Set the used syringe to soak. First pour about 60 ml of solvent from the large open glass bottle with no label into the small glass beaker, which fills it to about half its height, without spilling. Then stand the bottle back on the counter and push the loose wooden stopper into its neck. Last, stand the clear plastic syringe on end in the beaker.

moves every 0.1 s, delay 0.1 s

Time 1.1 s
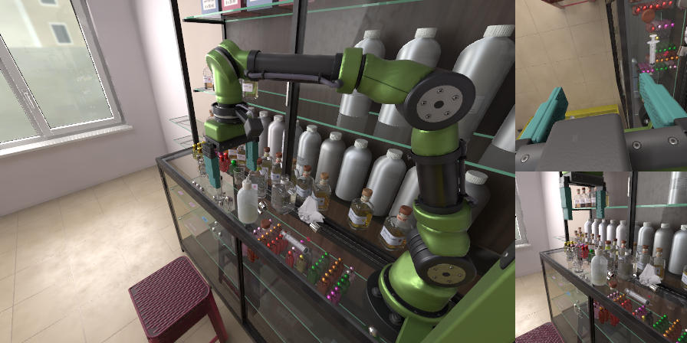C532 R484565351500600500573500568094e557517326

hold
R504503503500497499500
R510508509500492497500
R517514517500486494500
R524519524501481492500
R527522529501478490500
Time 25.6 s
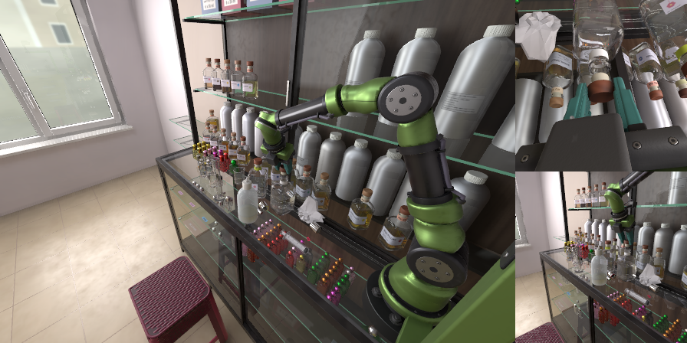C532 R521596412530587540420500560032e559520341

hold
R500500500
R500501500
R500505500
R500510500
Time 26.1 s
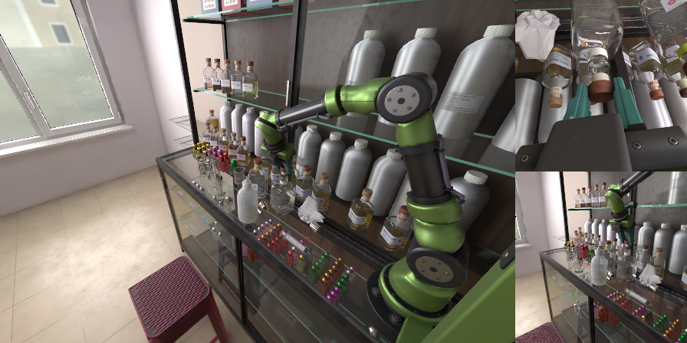C532 R521597413530586541420500560032e559520341

R500514500
R500515500
R500513500
R501510500
R502510499
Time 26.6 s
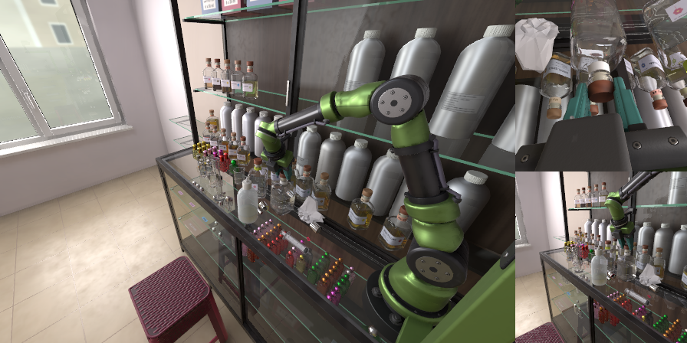C532 R521603413530586541420499560033e557521342

R502513499
R502514499
hold
hold
R501509499498500501524
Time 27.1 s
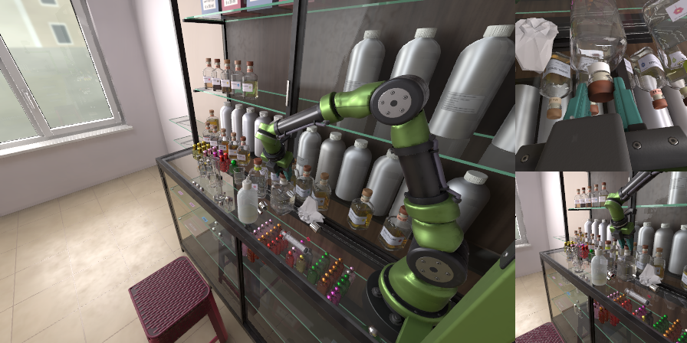C532 R521603413530586542420499560032e557521342

R501506499
R500503499
R500500500
R499495500
R499494499
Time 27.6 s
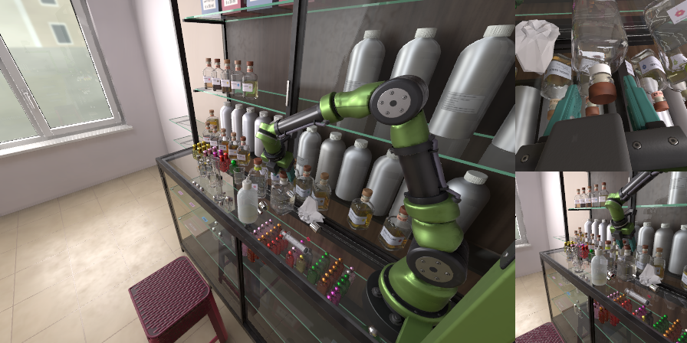C532 R521603412530587540420500560057e557521342

R498487497500501500500
R497479494500504500500
R497480488500511501500
R497487481500518501500
R497494477500523501500
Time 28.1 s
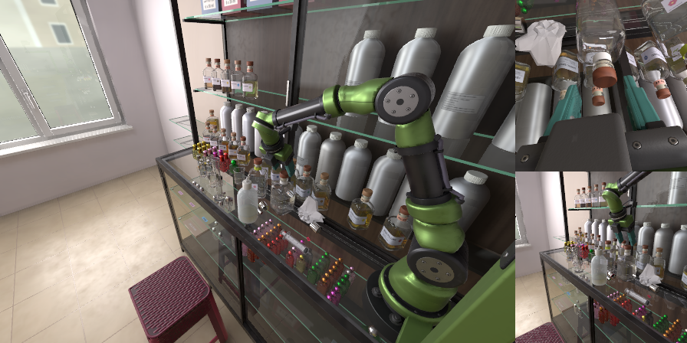C532 R520595408533587537427499569057e558520340

R497499476500526501500
R498504476500528502500
R498510477500528502500
R499518478500527502500
R500525479500527502500
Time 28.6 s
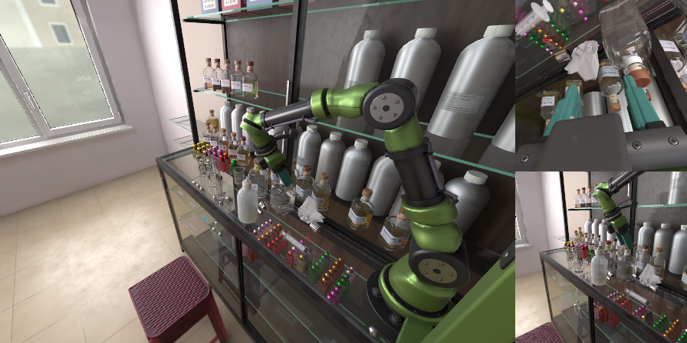C532 R519597396544588517469497595057e553522340

R501528480500528502500
R500529481500528503500
R500529481500527503500
R501528481499527502500
R503528481499528502500
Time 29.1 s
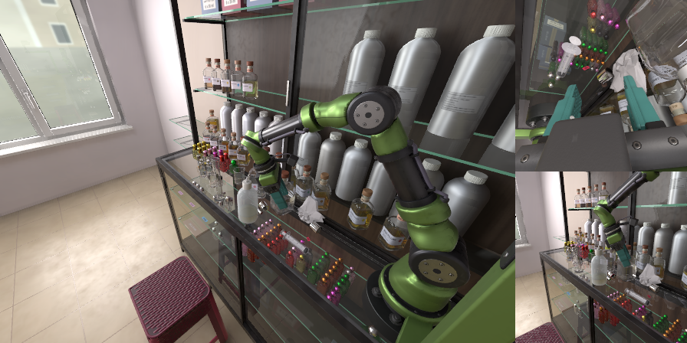C532 R519613385543590494520496598057e548526344

R504528482499528502500
R504527483499527501500
R504526484499526501500
R503522486499521501500
R502516490499516500500
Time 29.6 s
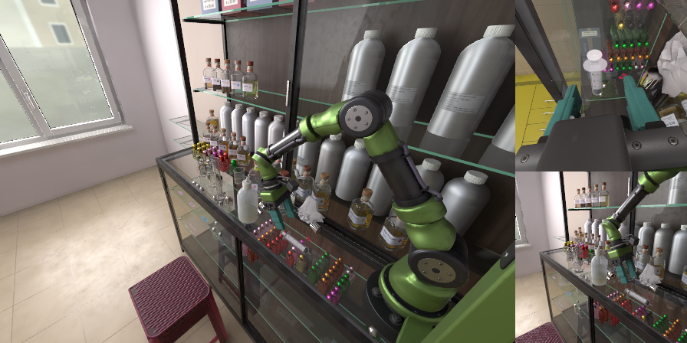C532 R521628375532591473565499576057e547528347

R501508495499509500500
hold
hold
R500504500
R500510500
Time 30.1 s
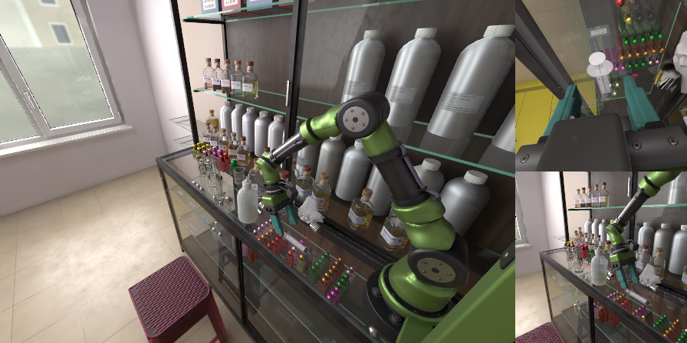C532 R521631373529591469573500568057e547529349

R501517499
R501520499
R500518500
R500513500
R500506500
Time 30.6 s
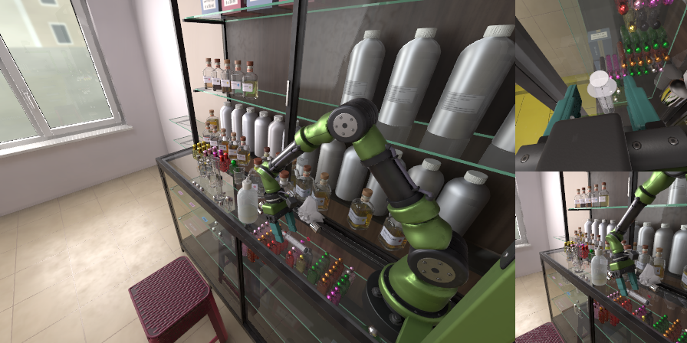C532 R522640373529590469573500568057e544533351

hold
R500500500
R500500500500500500476
hold
hold
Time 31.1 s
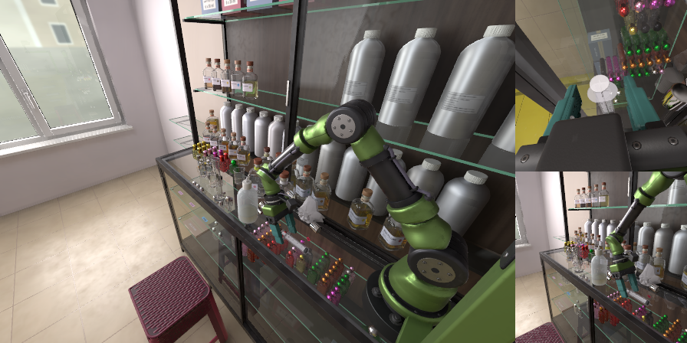C532 R522641373529590469573500568057e543533352

hold
hold
R500500500500500500493
hold
hold
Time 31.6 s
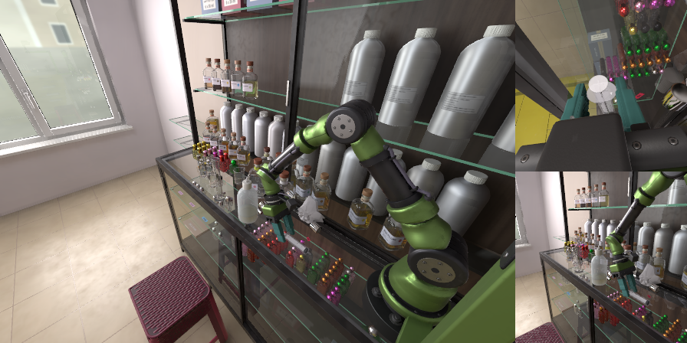C532 R522641373529590469573500568037e543533352

R500491501501500500500
R498480503502501501500
R494470509505503501500
R489464516509504501500
R485461523512506502500
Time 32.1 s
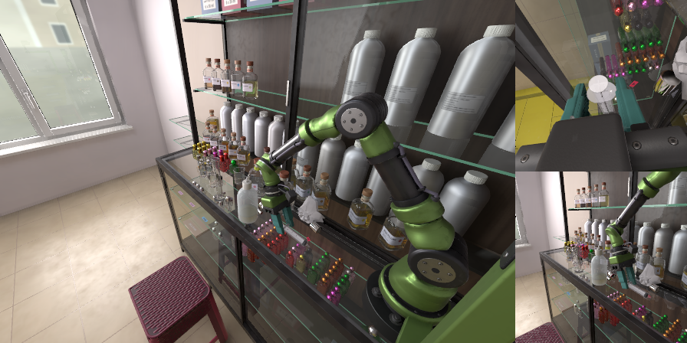C532 R520631376527592473575497566037e546530349

R483460527514507503500
R482460529516508503500
R481461530517508503500
R481461529516508503500
R482461530516508503500
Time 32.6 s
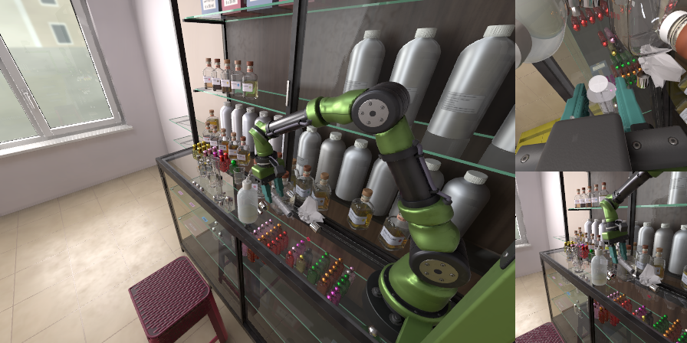C532 R510609391520598497584484552037e550524342

R481464531516508504500
R480468533516508505500
R478477538516508507500
R475486544516508510500
R473492547516509511500
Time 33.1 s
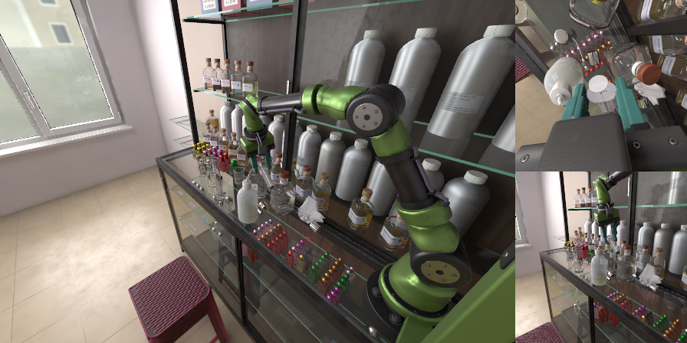C532 R499592410512596524592481533037e548525341

R473494548516509512500
R473494548516508512500
R474494549516508512500
R476497548516508511500
R478501546516507510500
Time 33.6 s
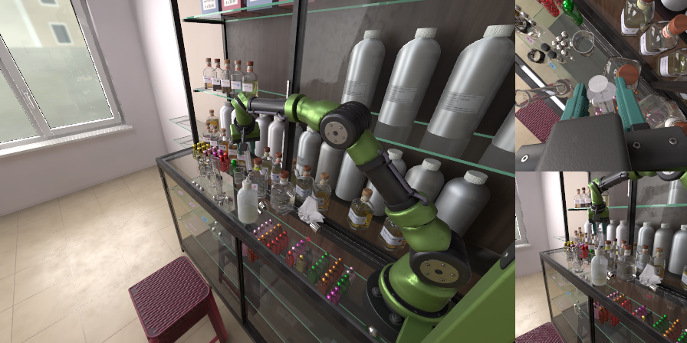C532 R485589435498587550599494513037e539534349

R483508543516506506500
R488515540515506503500
R491518538514505502500
R493518537513505501500
R494516530511504501500
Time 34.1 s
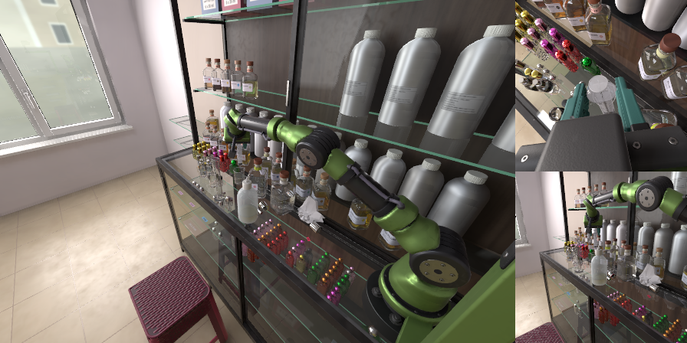C532 R477594457498570572600501502037e530550357

R495512521508503501500
R498506511505501500500
R500503504
hold
hold
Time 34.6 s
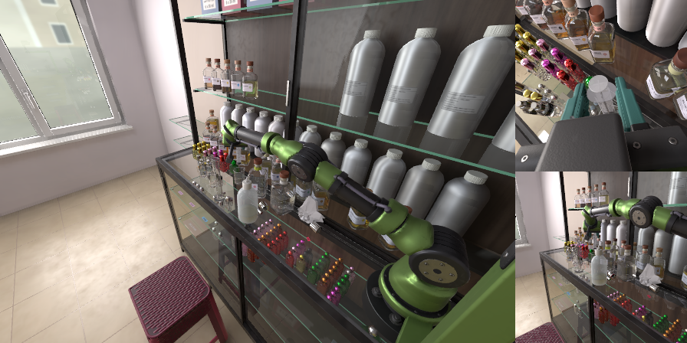C532 R475598465501562579600501498037e527562362

R500507499
R500514498
R500521497
R500526496
R500528495
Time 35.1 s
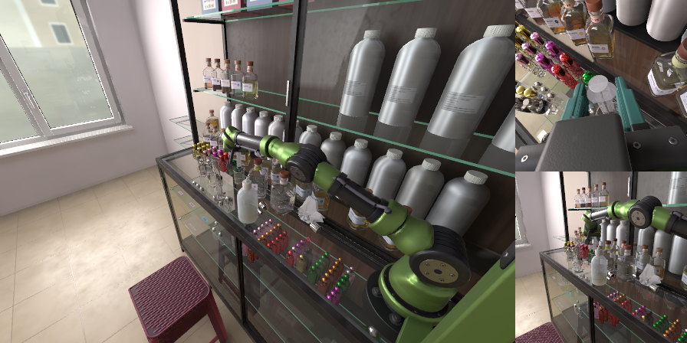C532 R476605464501562579600501498037e526562361

R500527495
R500523496
R500518497
R501512499
R500508499500500500519
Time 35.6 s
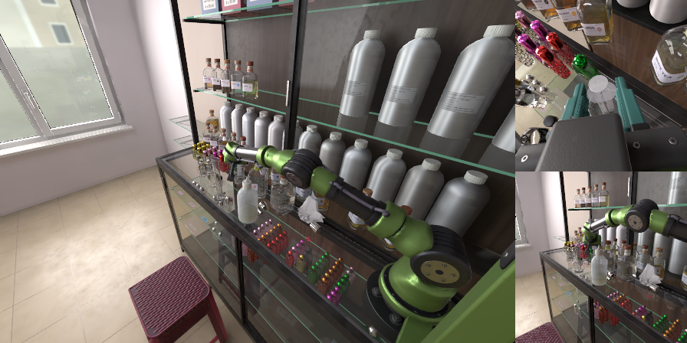C532 R476617462501562579600501498037e524564358

hold
hold
hold
hold
R500500500
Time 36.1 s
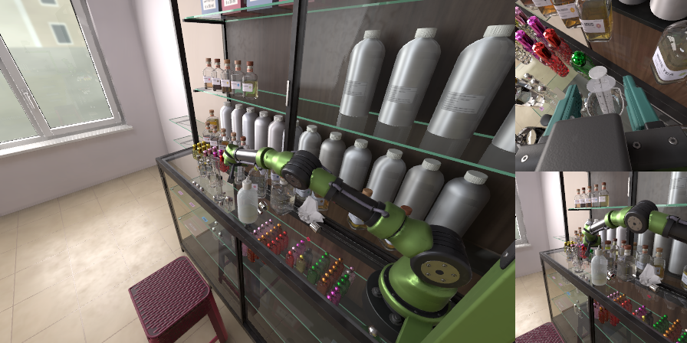C532 R476619462501562579600501498056e523565358

hold
hold
R500499499
R500496495
R500492490
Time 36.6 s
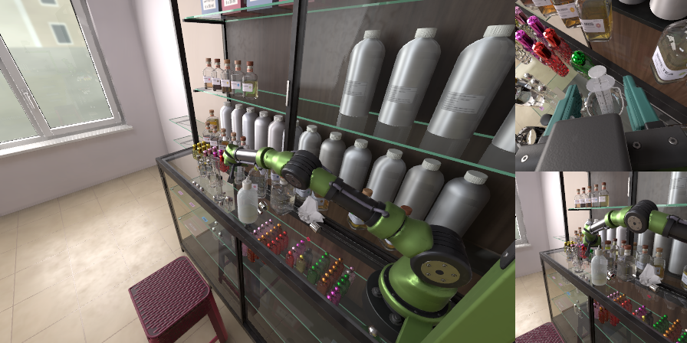C532 R476618461501562578600501498056e523565358

R500486483
R500482478
R499481476
R500482477
R500485481
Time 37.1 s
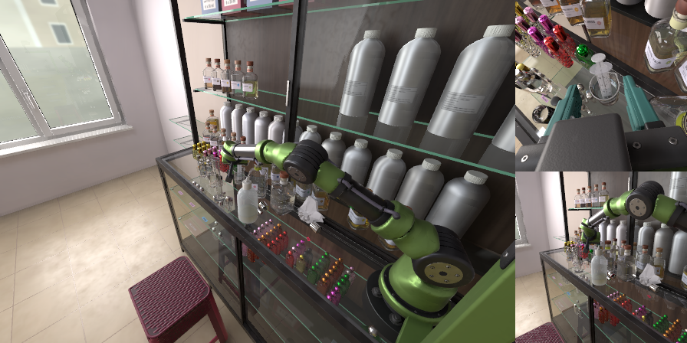C532 R475610451500562579600501499056e523555349

R500489487
R500495493
hold
hold
hold
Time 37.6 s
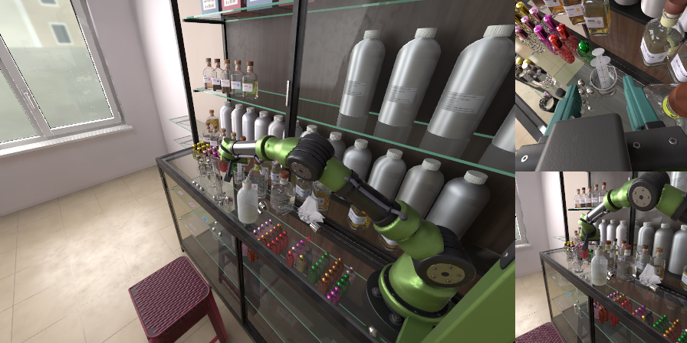C532 R475606446501562579600501498056e523549343

hold
hold
hold
hold
hold
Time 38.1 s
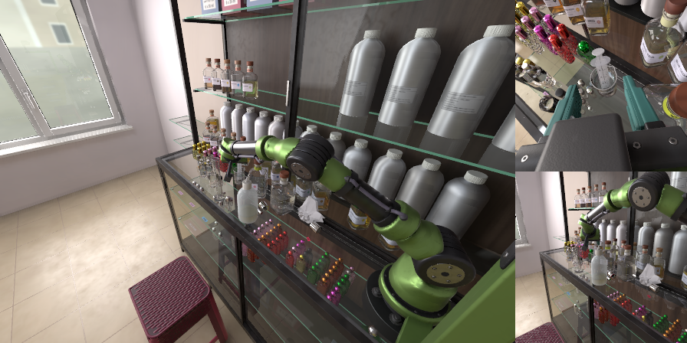C532 R475606446501562579600501498056e523549344

hold
hold
hold
hold
hold
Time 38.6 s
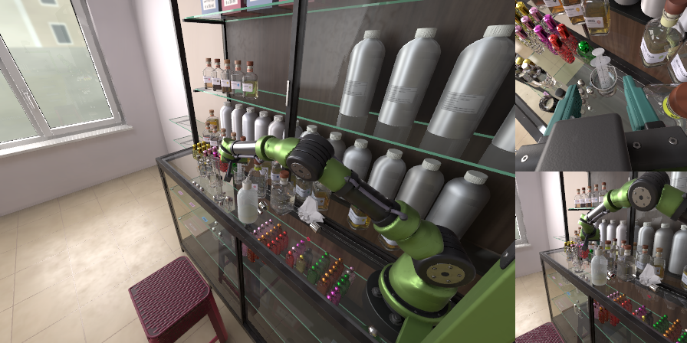C532 R475606446501562579600501498056e523549344

hold
hold
hold
hold
hold
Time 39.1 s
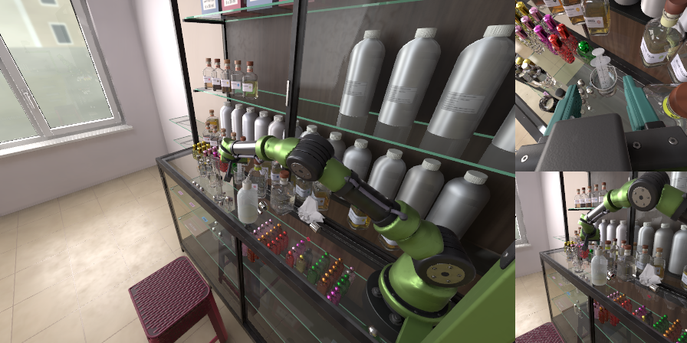C532 R475606446501562579600501498056e523549344

done
